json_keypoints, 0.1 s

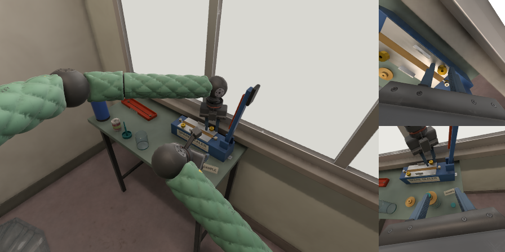R 656 -17 879, 78 -10 -62, -13 -99 0, 62. L 893 -7 797, 0 0 -100, 18 -98 0, 33. Camera 198 -157 1408, 71 26 -65, 36 -93 1
{"right": {"points": [562.3, -4.9, 953.3, 661.0, 23.6, 879.1, 650.4, -57.5, 878.8]}, "left": {"points": [893.0, -7.0, 917.4, 897.6, -33.3, 797.5, 888.0, 18.9, 797.4]}}

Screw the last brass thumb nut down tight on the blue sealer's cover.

{"right": {"points": [562.4, -4.7, 953.2, 661.2, 23.8, 879.0, 650.6, -57.3, 878.8]}, "left": {"points": [893.0, -6.9, 917.8, 909.2, -28.0, 797.8, 876.5, 13.8, 797.8]}}
